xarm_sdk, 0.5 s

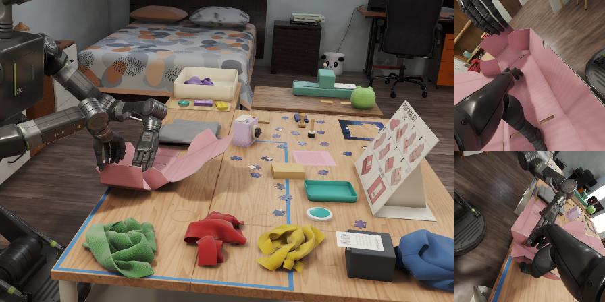R 434 -169 849, 0 0 -100, 2 100 0, 45, tips 15 17 124, 21 76 125, 4 77 125, -13 77 122, -28 79 109. L 483 61 737, 1 -2 -100, -1 100 -2, 96, tips 15 37 105, 21 -130 107, 4 -130 108, -12 -130 104, -31 -125 83. Base. Camera 1050 -1658 1523, -14 92 -37, 98 17 4
right.set_servo_cartesian([434.1, -168.6, 849.1, -179.8, 0.3, 178.9])
right.set_gripper_position(397)
right.move_thumb(15.0, 16.5, 124.2)
right.move_index(21.1, 76.1, 125.3)
right.move_middle(4.1, 76.6, 125.2)
right.move_ring(-12.5, 77.1, 121.9)
right.move_little(-27.9, 79.2, 108.8)
left.set_servo_cartesian([482.6, 60.7, 736.9, -178.6, 0.6, -179.5])
left.set_gripper_position(850)
left.move_thumb(14.7, 37.2, 104.7)
left.move_index(21.2, -129.6, 106.8)
left.move_middle(4.1, -130.4, 107.9)
left.move_ring(-12.3, -130.4, 104.4)
left.move_little(-30.8, -125.0, 83.4)
base.move(0.0, 0.0, 0.0)

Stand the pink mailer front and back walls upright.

right.set_servo_cartesian([434.1, -163.2, 896.9, -182.5, -0.3, 168.7])
right.set_gripper_position(401)
right.move_thumb(14.9, 16.4, 124.5)
right.move_index(21.4, 76.1, 125.3)
right.move_middle(4.2, 76.1, 125.5)
right.move_ring(-12.6, 76.4, 121.9)
right.move_little(-27.8, 78.7, 108.9)
left.set_servo_cartesian([480.7, 61.9, 729.6, -179.8, 0.1, -179.7])
left.move_thumb(15.0, 36.8, 104.9)
left.move_index(21.2, -129.7, 106.8)
left.move_middle(5.0, -127.2, 111.2)
left.move_ring(-12.2, -130.6, 104.3)
left.move_little(-31.1, -125.4, 82.8)
